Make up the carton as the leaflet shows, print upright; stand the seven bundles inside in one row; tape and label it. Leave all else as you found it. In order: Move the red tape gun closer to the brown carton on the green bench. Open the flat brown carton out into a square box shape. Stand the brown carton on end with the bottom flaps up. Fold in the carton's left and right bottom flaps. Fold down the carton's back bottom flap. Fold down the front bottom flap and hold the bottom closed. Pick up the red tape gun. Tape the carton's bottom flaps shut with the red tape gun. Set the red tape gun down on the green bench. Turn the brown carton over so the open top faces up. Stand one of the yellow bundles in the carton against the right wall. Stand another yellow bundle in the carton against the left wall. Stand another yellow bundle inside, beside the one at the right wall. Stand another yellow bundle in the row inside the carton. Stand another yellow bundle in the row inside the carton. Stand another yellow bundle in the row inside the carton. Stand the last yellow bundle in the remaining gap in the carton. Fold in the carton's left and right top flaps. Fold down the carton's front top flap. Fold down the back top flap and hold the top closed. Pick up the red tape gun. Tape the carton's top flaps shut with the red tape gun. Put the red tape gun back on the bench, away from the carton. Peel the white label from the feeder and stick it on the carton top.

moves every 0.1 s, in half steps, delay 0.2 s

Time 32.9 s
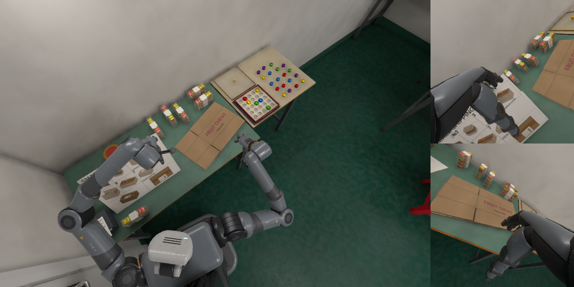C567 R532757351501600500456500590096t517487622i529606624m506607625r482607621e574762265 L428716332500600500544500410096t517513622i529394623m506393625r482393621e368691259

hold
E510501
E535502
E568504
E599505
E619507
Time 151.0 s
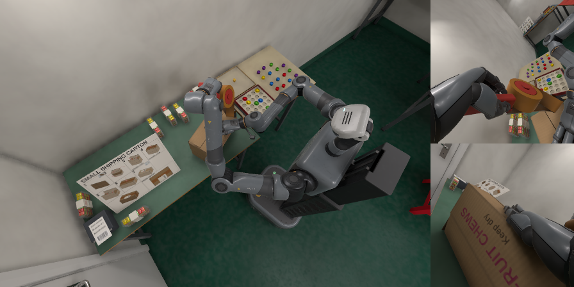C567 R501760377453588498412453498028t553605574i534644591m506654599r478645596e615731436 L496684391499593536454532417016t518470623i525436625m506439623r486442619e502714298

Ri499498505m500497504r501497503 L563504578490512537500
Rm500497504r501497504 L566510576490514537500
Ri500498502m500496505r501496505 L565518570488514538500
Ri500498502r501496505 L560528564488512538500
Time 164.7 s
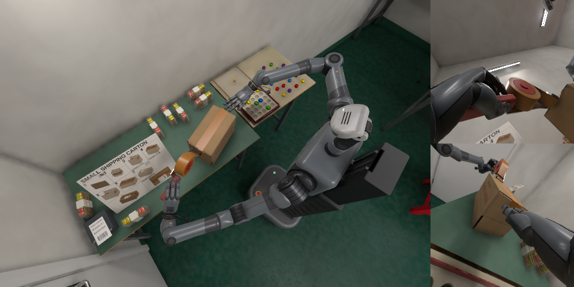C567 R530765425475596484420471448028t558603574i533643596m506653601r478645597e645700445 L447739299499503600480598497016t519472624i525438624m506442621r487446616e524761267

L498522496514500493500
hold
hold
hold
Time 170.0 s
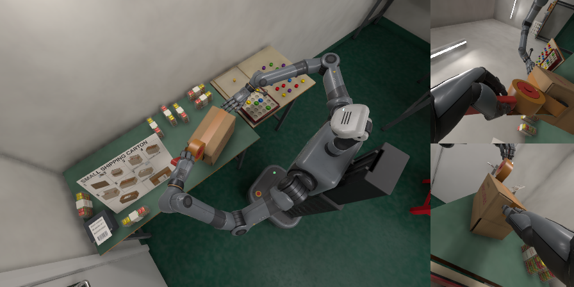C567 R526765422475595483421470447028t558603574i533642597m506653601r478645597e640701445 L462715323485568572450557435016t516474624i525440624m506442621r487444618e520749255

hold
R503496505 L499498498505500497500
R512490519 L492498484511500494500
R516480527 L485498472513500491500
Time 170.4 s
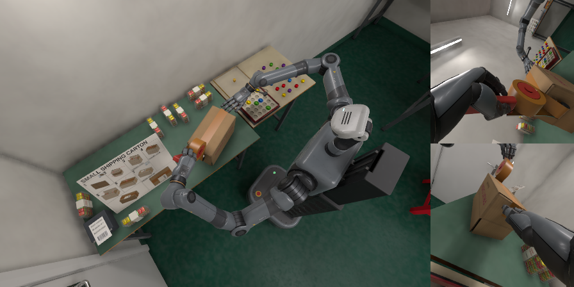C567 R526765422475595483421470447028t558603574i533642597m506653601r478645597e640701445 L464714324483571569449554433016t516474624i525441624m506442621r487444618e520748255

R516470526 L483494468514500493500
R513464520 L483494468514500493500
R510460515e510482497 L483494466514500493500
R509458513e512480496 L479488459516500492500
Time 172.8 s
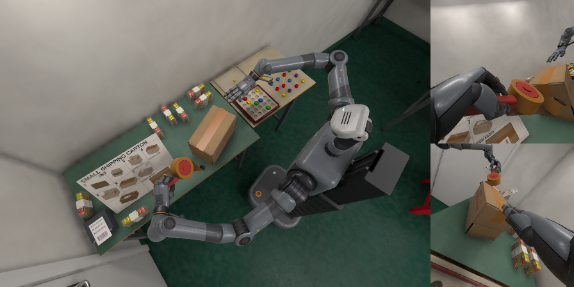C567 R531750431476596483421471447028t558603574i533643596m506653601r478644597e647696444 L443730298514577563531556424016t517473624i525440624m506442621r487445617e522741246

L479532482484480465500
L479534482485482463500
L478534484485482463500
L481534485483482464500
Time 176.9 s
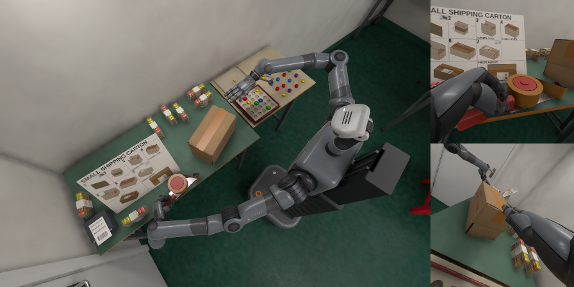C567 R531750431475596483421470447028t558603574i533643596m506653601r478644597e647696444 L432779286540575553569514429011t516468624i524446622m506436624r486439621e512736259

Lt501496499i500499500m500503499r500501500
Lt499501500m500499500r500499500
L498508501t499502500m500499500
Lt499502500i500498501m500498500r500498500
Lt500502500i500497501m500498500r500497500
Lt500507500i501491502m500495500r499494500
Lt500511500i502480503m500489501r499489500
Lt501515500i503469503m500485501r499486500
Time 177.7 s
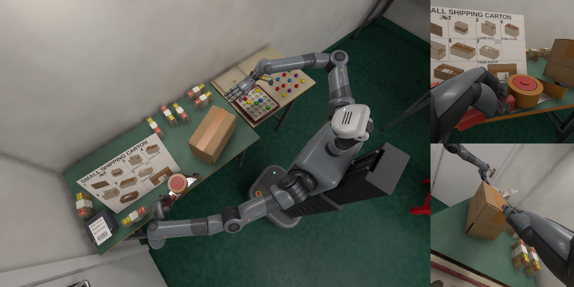C567 R531750431476596483421470447028t558603574i533643596m506653601r478644597e647696444 L431779286540575553569514429015t516471624i524445621m506434624r486437621e512737259

Lt501512499i503468501m500487500r499488500
L500500500498500501500i501488500m500494499r499491500
Li500501500m500499499
Lt500501500i499507501m500501500
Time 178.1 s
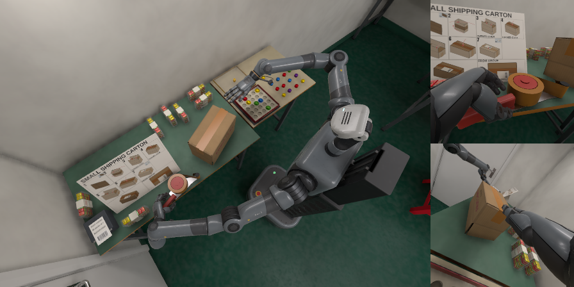C567 R531750431476596483421471447028t558603574i533643596m506653601r478644597e647696444 L431781286540575553569513429050t517485624i527417624m506419625r485423621e512737259

hold
hold
hold
hold
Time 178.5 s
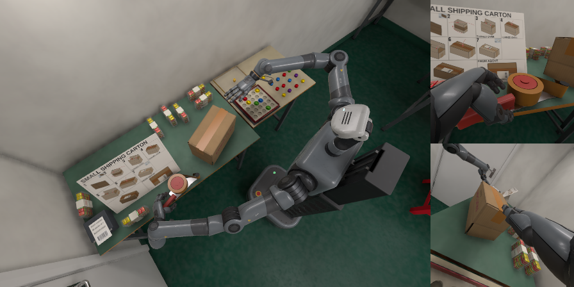C567 R531750431476596483421470447028t558603574i533643596m506653601r478644597e647696444 L431780286540575552569513429053t517488623i527418625m506418624r484419621e513738258

hold
hold
L497500499
L497502499
hold
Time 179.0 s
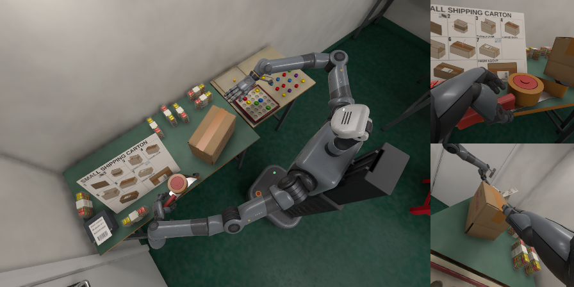C567 R531750431476596483421471447028t558603574i533643596m506653601r478644597e647696444 L431780285540575552569513429053t517488623i527419625m506419625r484419621e513738258

hold
hold
L498472496
L496446493
L496434493
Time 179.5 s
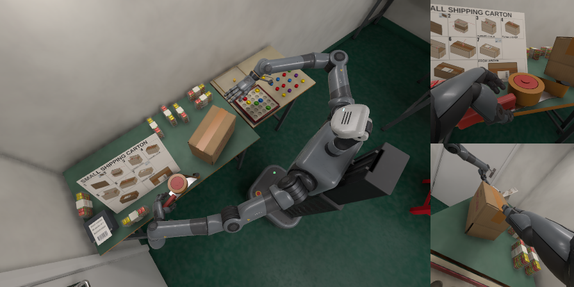C567 R531750431476596483421471447028t558603574i533643596m506653601r478644597e647696444 L431781285540575553569513429053t517488623i527419625m506419625r484419621e512737259

L497440495
L498464496
L499488498
hold
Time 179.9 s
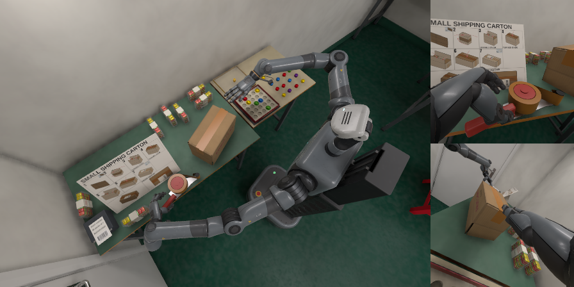C567 R531750431476596483421470447028t558603574i533643596m506653601r478644597e647696444 L430768284540575552569513429052t517488623i527419625m506419625r484419621e512734256

hold
hold
Lt500502501i500496501m500505498r500501500
Lt500510501i501488501m500518489r501513496
Lt500519500i502484501m500531473r502531481
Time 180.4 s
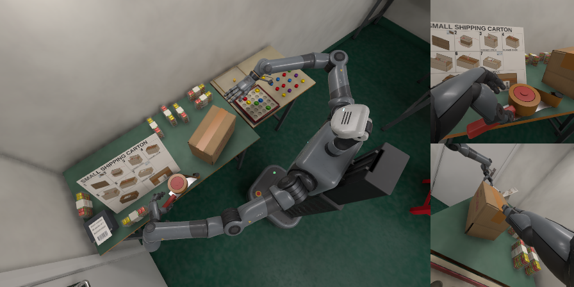C567 R531750431476596483421471447028t558603574i533643596m506653601r478644597e647696444 L430767284540575552569513429052t517488623i527419625m506419625r484419621e512733256

Lt500521498i502480498m500531460r503539457
L500500500t500516497m500520466r501527453
Lr500511466
Lm500503493
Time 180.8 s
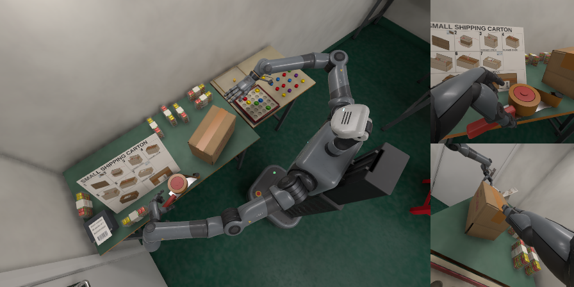C567 R531750431476596483421471447028t558603574i533643596m506653601r478644597e647696444 L430767284540575552569513429061t517501625i528405626m506444606r486441610e512733256

Lm500500495r500500495
Lm500499495
Rt509494503i500496505m500494506r500499501
Rt522470519i498485515m500459523r502483513
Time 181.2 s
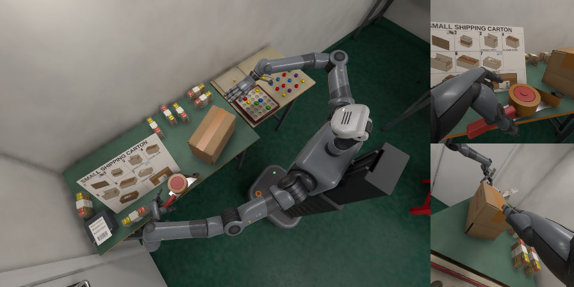C567 R531750431476596483421471447028t558603574i533643596m506653601r478644597e647696444 L430767284540575552569513429070t517513622i529395624m506457578r487460568e512733256

Rt516440537i497472523m500412512r507433521
Rt485415546i497471521m500403476r509402491
Rt443413534i497475514m500432456r507417456
Rt447441516m500474463
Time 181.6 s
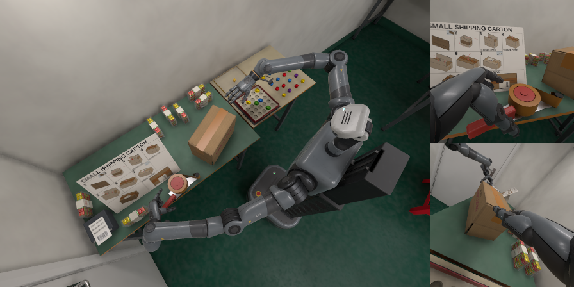C567 R531750431476596483421471447025t577579590i532630610m506612624r480623612e647696444 L430767284540575552569513429071t517513622i529395624m506456575r487460567e512733256

Rt460465500
Rm500498493r500500492
Rt492492497m500500495r500500497
Rt497497499m500500496
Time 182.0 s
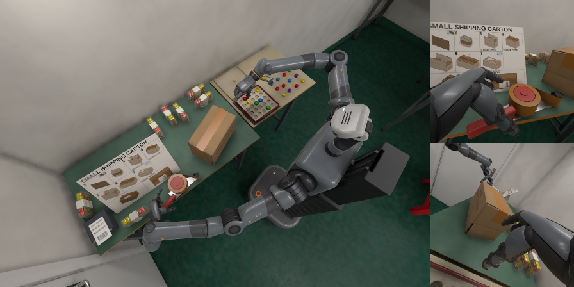C567 R531750431476596483421471447063t525495624i529605623m506544580r487540570e647696444 L430767284540575552569513429071t517513622i529395624m506456575r487460567e512733256

hold
hold
hold
hold
hold
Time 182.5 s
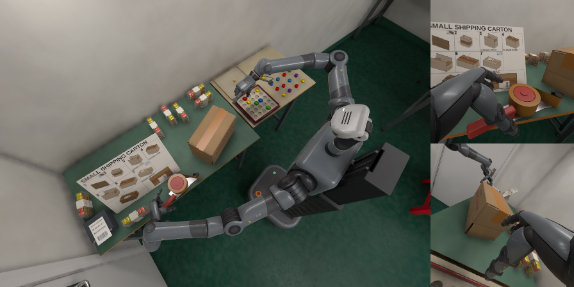C567 R531750431476596483421471447071t517487622i529605624m506544575r487540567e647696444 L430767284540575552569513429071t517513622i529395624m506456575r487460567e512733256

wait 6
Re501510502
Re503528505
Re505538506
R499500498e505548506
Re503550505
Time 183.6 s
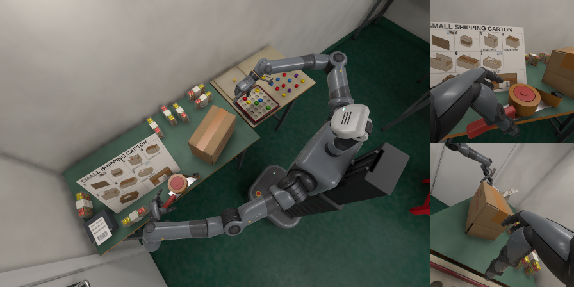C567 R531750431476596483421471447071t517487622i529605624m506544575r487540567e647699445 L430767284540575552569513429071t517513622i529395624m506456575r487460567e512733256

Re502550504
Re503554501 Le502496495
R502498499e502560499
Re501556497
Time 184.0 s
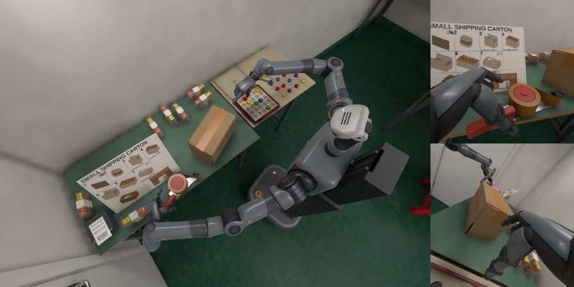C567 R531750431476596484421471447071t517487622i529605624m506544575r487540567e648709446 L430767284540575553569513429071t517513622i529395624m506456575r487460567e512734256

R500502500e496538497
R497500499500498500500e499518498
hold
hold
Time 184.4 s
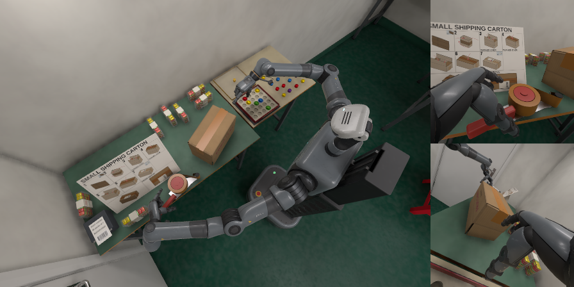C567 R531750431476596484421471447071t517487622i529605624m506544575r487540567e648720445 L430767284540575552569513429071t517513622i529395624m506456575r487460567e512732256

hold
hold
R492504493486512503500t500503501i499491501 L515496519505496502500t500490502i500503501
R484508486472524508500t500509502i499486502 L530494541509494504500t500484502i499509501
R481508481466528509500t500511502i499485501 L544492549511492503500t500483501i499511501
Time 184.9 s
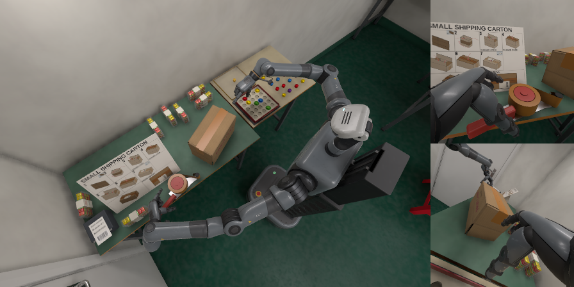C567 R531750431475595483420470448071t517487622i529605624m506544575r487540567e648720445 L430767284539575553569514429071t517513622i529395624m506456575r487460567e512732256

R477508478460534510500t500510501i499487500 L550488557513490504500t500487500i499512500
R472514476454538511500t500511500i499489500 L554490565516490505500t500489500i499511500
R470516473454542511500t500510500i499489500 L556488568517490507500t500491500i499512500
R471514474456540511500t500510500i500495500e512490501 L554488565516490505500t500491500i499512500
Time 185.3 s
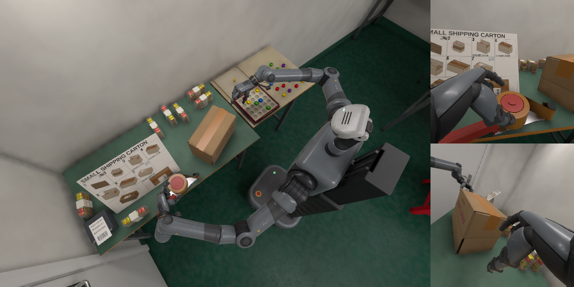C567 R525751426463586464414454478050t517499624i527587625m506544575r487540567e651725444 L439765296533572562573522436046t517494623i528408625m506456575r487460567e526745244

R481508481467528510500t500510500i500495500 L540490547511492503500t500496500i500500499
R488506486479518507500t500509500 L526494532508494503500t501487499i500507500m500500499r500500498
R489506483482514505500t500501500i500494500 L518496527508496503500t500501500i500503500m500501500r500499500
R491506482481512503500t500513498i498481496m500500497r500500497e506594477 L520498526506496503500t500501500i500505500r500500501
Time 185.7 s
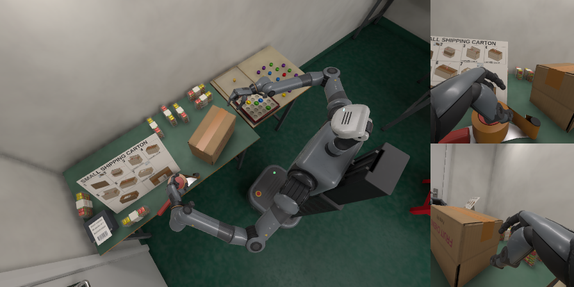C567 R519753421447571453416447514034t517511624i526579625m506544575r487540567e653724444 L449762308525567570577531444032t517485624i527418625m506456575r487460567e538755239

R490504489482514505500t499500500i500500499m500499500r500501500e503600467 L522496525505496502500t500495499i499509499r500500501
R484504481475522508500t499501500i500502500m500500501r500500501e494634440 L529494534508494503500t500501500i500501500
R475510473464532509500t500497500i501511502e482678395 L543492552512492505500
R479510482466530509500t500499500e479652389 L551492564514490506500
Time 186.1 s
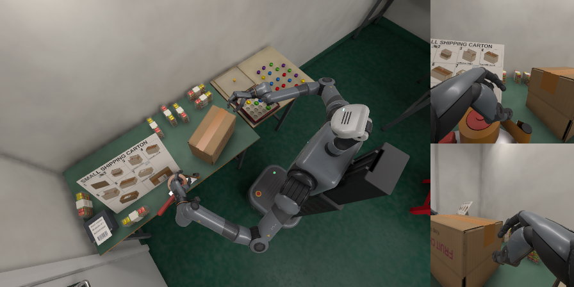C567 R517754417440562450420448530022t517518624i526569624m506543574r487541566e654740440 L453761314521564574578535448023t517481623i526426624m506457575r487460567e543758238

R491504496482516505500e487574435 L555490566516490505500e545522495
Re495520478 L556490568516490505500
L556490570514488506500
L544490554512490505500
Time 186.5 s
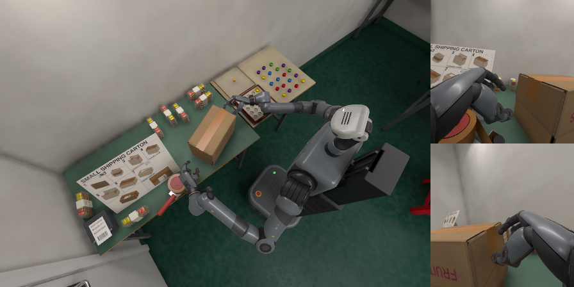C567 R513756414430550450429452552028t517516624i526577625m506544575r487540567e651767422 L462759326514557581580542457027t517483623i526423625m506457575r487460567e552763237

L522496525
hold
hold
hold
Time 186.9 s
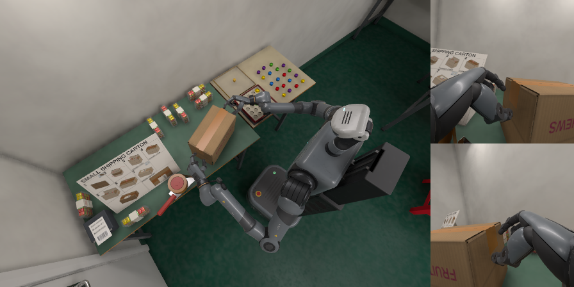C567 R513756414429550450429452552028t517516624i526577625m506544575r487540567e651767422 L471757337507551586581548466027t517484623i526423625m506457575r487460567e558766238

R491502491493494504500 L507500510509506495500
R485504483486490507500 L514502518514512493500
R485502483488492506500 L512504519512510494500
R490502485495494503500 L509502513507506496500
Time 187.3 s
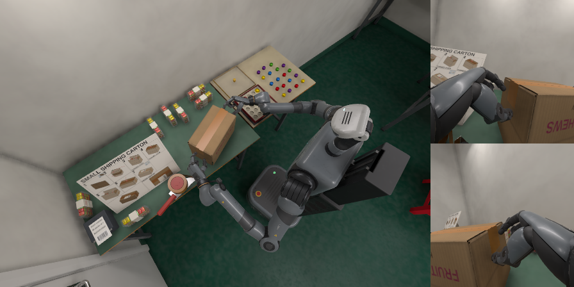C567 R512756413430547446429452551028t517516624i526577625m506544575r487540567e650767422 L472757338510547588581548465027t517484623i526423625m506457575r487460567e558767238

R496498488i500499500 L506500508
R496500488498498501500 L507500510
R496500488
Rt501500500i500498500
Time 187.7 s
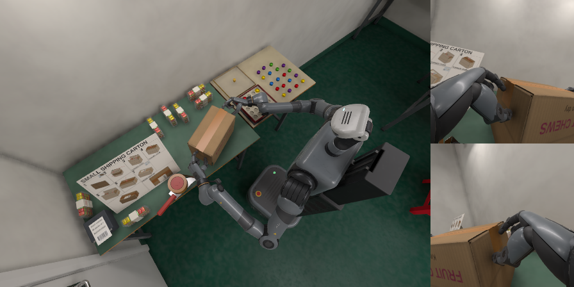C567 R510756411431543442428453551028t516516624i526578625m506544575r487540567e649765424 L473757339514542589581547465027t516484623i526424625m506457575r487460567e558769241

R496496488499498498500 L505498509498502496500
R495484494493498486500t502500500 L506486511493500486500t502501501
R492472497486498473500i500498500 L505472513484500474500
R493466499483496468500 L505468513481500467500t503500501
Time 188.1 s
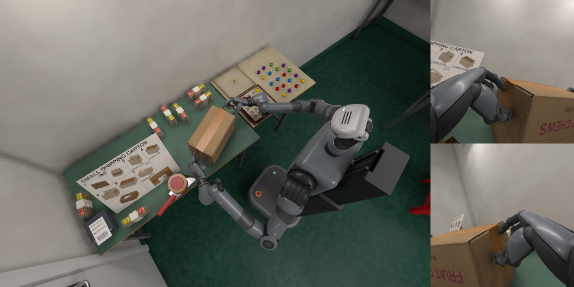C567 R510756411431543441427455552028t516516624i526577625m506544575r487540567e649766423 L473757339515543589582545464027t515484623i526424625m506457575r487460567e558768240

R493470499483496466500t503500500i500498500 L503470514481500467500i500499501
R493474499483498466500 L503474514481500467500t504500500
R490478498483498466500 L503478514481500467500i500498501
R490484498483496466500t503501500i500498500 L502484512481500467500
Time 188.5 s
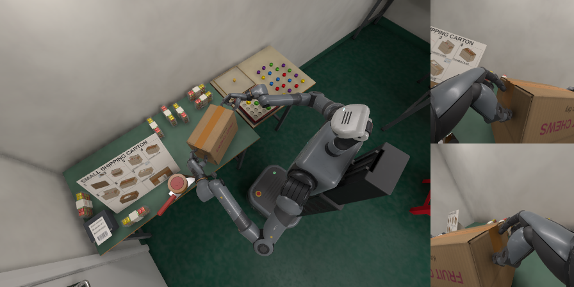C567 R510749413443550435419480556029t516515623i526577625m506544575r487540567e644757431 L473751341526550583590520460027t516484624i526424625m506457575r487460567e549759235

R490488498483496466500 L502488512481500467500
R493494499483498466500e464458518 L503492514483500466500t503501500
R493500499483498466500 L503498514483498466500
R492506497483498466500 L502504512480498465500i500499500
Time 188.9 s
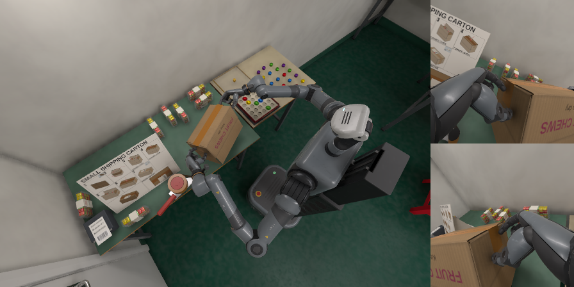C567 R509746414457553427417508556029t517515623i526577625m506544575r487540567e638748436 L473748342538553576591492460027t517483624i526424625m506457575r487460567e540751235

R490510498483498466500t503502501i500497500 L501510511480500465500t503502500
R490516498483496466500 L501516511483500466500
R491520500483498466500 L501520511483498466500
R493524499483498466500 L501524511483498466500t503502500i500499499
